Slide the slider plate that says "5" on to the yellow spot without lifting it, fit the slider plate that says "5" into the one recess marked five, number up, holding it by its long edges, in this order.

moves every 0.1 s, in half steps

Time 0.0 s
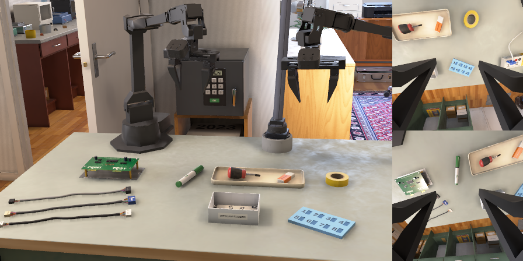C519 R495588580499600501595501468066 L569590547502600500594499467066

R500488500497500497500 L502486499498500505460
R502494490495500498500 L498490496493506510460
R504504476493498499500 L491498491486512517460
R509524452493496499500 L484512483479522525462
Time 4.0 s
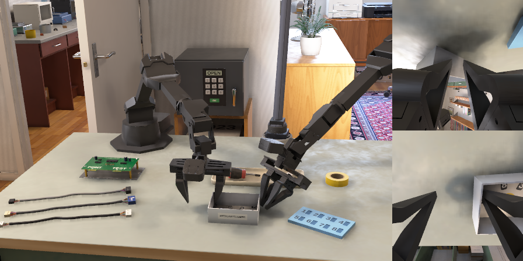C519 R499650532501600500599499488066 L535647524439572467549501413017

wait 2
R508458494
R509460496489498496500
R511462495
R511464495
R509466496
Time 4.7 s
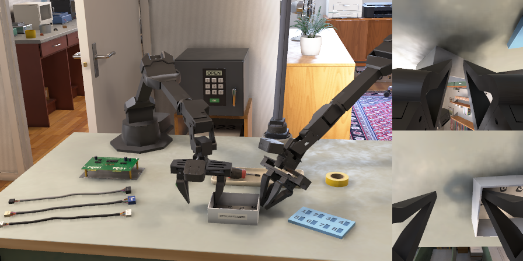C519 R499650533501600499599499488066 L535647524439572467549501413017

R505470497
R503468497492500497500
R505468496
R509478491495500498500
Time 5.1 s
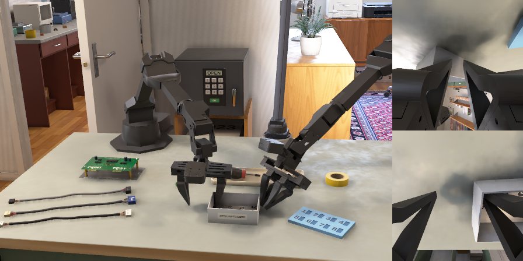C519 R499652533501600499599499488066 L535647524439572467549501413017

R517490488497500499500
R524492485
R527496481
R524492480497502499500
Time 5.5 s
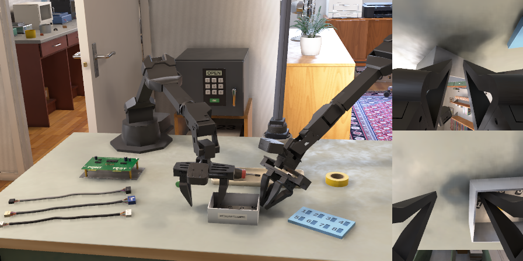C519 R501652532501600500599499488066 L535647524439572467549501413017

R524492480497506499500
R527492481497508499500
R530494480496508500500
R533494480494510501500
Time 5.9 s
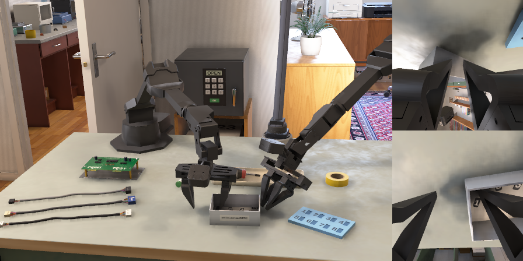C519 R502652529501600499599499484066 L535647523439572467549501413017

R536494483491510500500
R540494486489510501500
R542494487489508501500
R545492488487508501500
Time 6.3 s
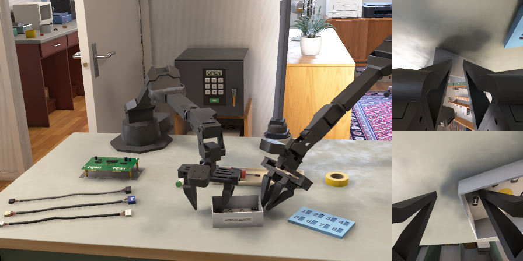C519 R504652525499600495597500476066 L535647523439572466549501413017

R548492489487506501500
R549492493487504501500
R548492494489502501500
R543494493491500500500
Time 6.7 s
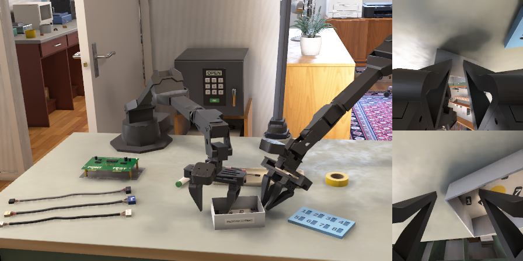C519 R506652523497600490596500471066 L535647523439572466549501413017

R543490498491498500500
R541468499490496498500
R539446498489494496500
R533432496489494494500
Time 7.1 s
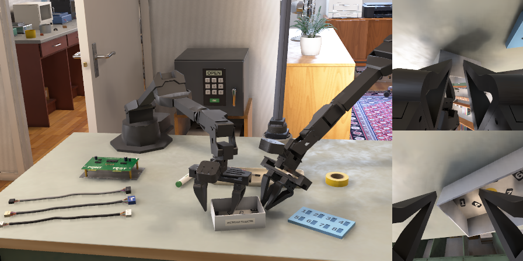C519 R510651523497599488596499471066 L535647524439572467549501413017

R516430491489496496500
R503438488
hold
hold
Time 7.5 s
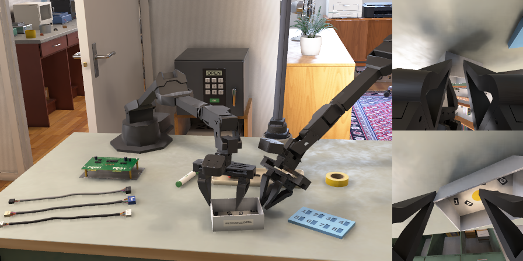C519 R512648523497599487596499473066 L535647524439572467548501413017

hold
hold
R493440485488488497500
R485426481483474497500
R476412476479464498500
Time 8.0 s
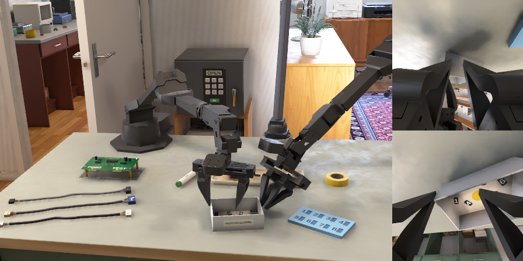C519 R511648523498599486598499479066 L535647524439572467548501413017

R471402471478462499500
R472402469478464499500
R479408468479464498500
R484432470484468499500
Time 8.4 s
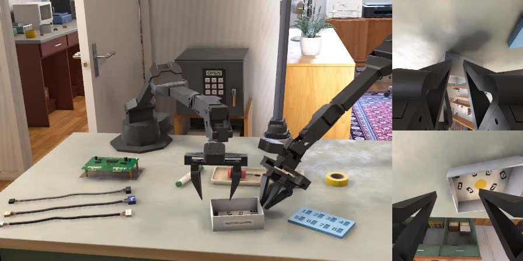C519 R507640519500598479600500501066 L535647524438572467548501413017

R487458473488474499500
R493464475490482498500
R496470478490488498500
R499476483
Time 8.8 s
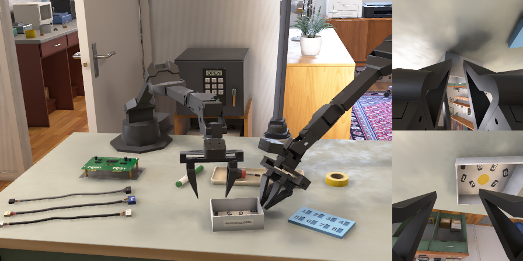C519 R505638516502597477599501513066 L535647524438572467548501413017

hold
hold
hold
hold
R501500493498502496460 L502468499499506503500
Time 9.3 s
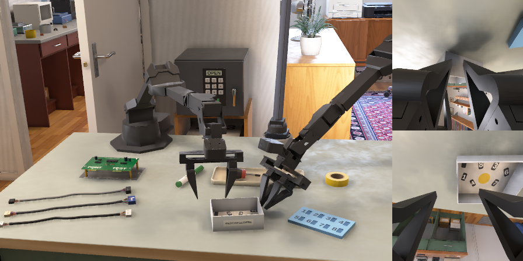C519 R505638516502597476599501514066 L535647524438572467548501412017

R502518495499504494460 L515456500498510501500
R500530496501506493460 L523452498499512498500
R499530498501508493464 L526448495501506502500
R497524499 L519452493501504502500
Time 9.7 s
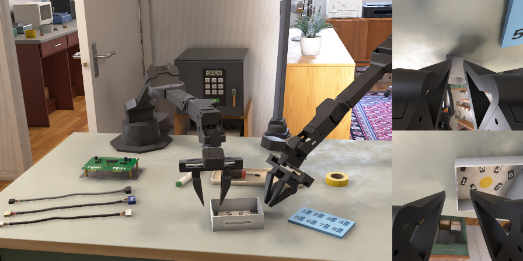C519 R505644516504597478599498512034 L538646525439574472541499409017

R499514498500504496500 L514460496502502504500
R501508497
R500502496498502496500
hold
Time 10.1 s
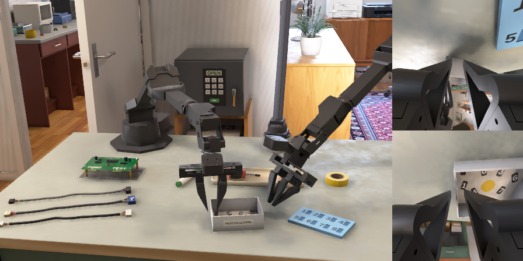C519 R505646516505598479599497511020 L540646525440575473540500408017

hold
hold
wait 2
R501490497497502499496
hold
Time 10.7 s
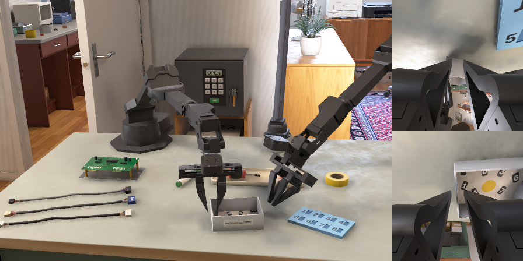C519 R505647516505598479599497510019 L540646525440575473540500408017

R500490496497502499496
R500488496497500499500
R500488496497500499497
hold
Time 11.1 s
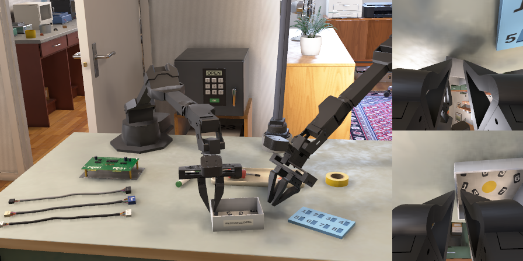C519 R505647516505598479599497510009 L540646525440575473540500408017

R500486496497500499497
hold
R500486496497500499497
hold
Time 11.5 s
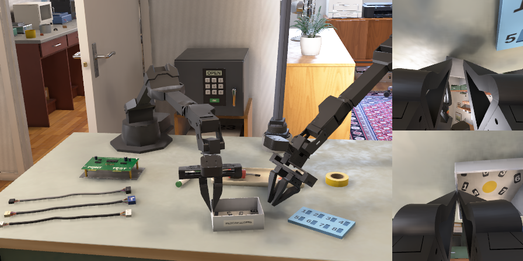C519 R505647516505598479599497510001 L540646525440575473540500408017

hold
R500486496497500499505
R500486496497500499490
hold
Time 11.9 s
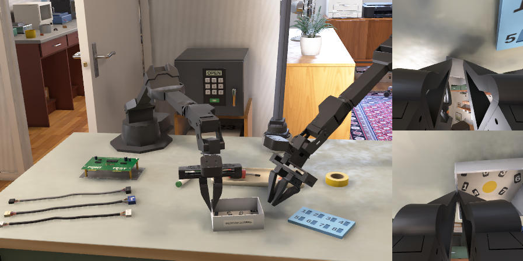C519 R505647516505598479599497510001 L540646525440575473540500408017

R500486496497500499505
R500486496497500499490
hold
R500486496497500499505
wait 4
R505472506495506498500
R511460519494512496500
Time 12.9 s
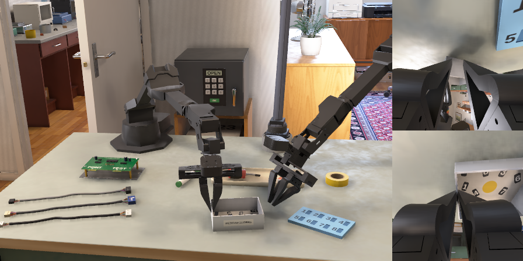C519 R505647516505598479600497508001 L540645525440575473540500408017

R515458533494518496500
R520458539494518496500
R520460539494518496500
R518460538494520496500
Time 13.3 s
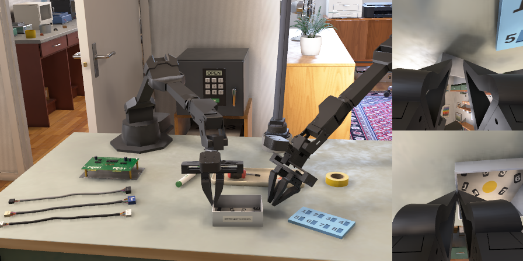C519 R507647523503598479600496497001 L540645525440575473540500408017

R514460535494520496500
R512460536495520498500
R511460534495518498500
R510462531494516496500
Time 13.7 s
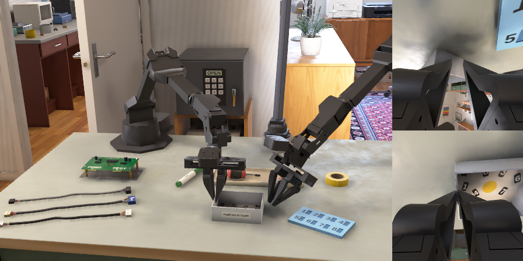C519 R508647529500598480599497485001 L540645525440575473540500408017

R508462523494512496500
R507462515494508496500
hold
R504462500492502497500
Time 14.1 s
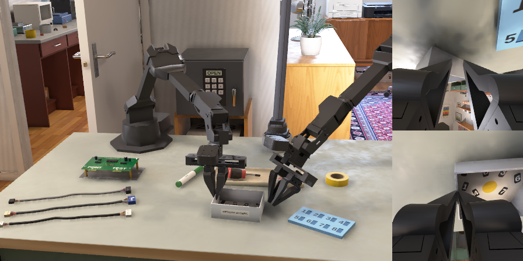C519 R508647532499598481598497480001 L540645525440575473540500408017

hold
hold
hold
R505462496494502496540
R505462496494502496540
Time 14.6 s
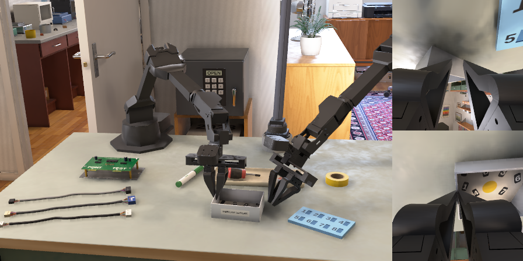C519 R508647533499598480598497480004 L540645525440575473540500408017

R505462496494500496540
R506462495494500496540
R506462495492500497540
R506462495492500497535
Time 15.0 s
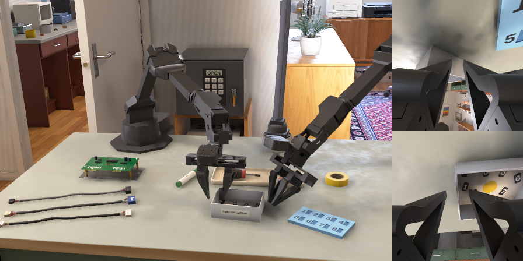C519 R508647533499598481598497479040 L540645525440575473540500408017

hold
hold
hold
hold
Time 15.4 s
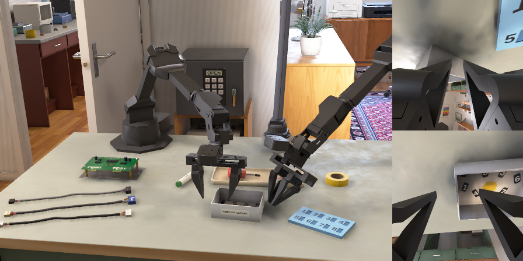C519 R508647533498598480598497479066 L540645525440575473540500408017

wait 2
R496474502502506495500 L488474497498500505500
R488482512511510495500 L481484498499498503500
R479476521516516492500 L478488495
R474468521518518492500 L476490496
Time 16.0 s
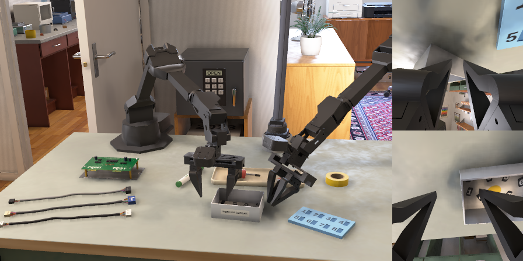C519 R506648536499599488597498474066 L539646525441576473542500409017

R476482520516516492500 L479490498499500503500
R483500516515514495500 L481486498
R496506511 L484484499
R506508508
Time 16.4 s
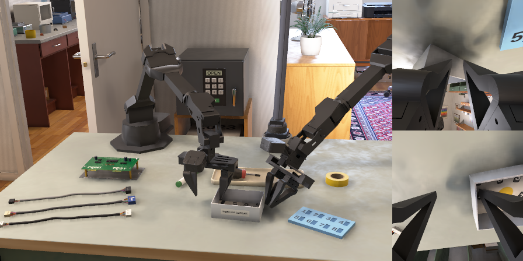C519 R503649538500600496595498468066 L538647524441576473542500409017

R509506505
R510502502
hold
hold
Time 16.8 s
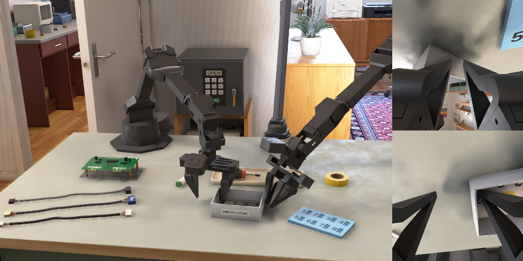C519 R504651539500600497594499467066 L538647524441576473542500409017

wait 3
R502496499
R500500500498498501500
R500502500
R500502500
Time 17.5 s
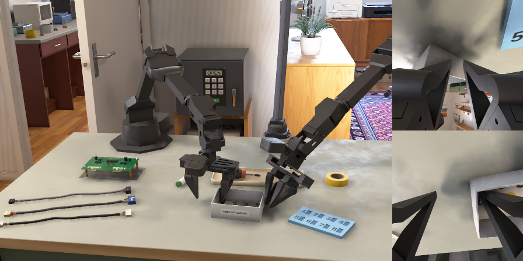C519 R504652540500600498595499467066 L538647524441576473542500409017

R500502500500498500500
R500502500
R505498496500500500500
R510494489
R513494485497500499500
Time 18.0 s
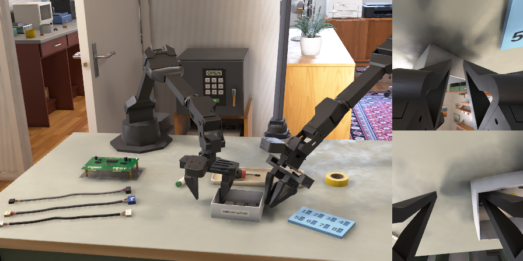C519 R504652539500600498595500468066 L538647524441576473542500409017

R517494484497500499500
R517494484
R517494484
R515494484
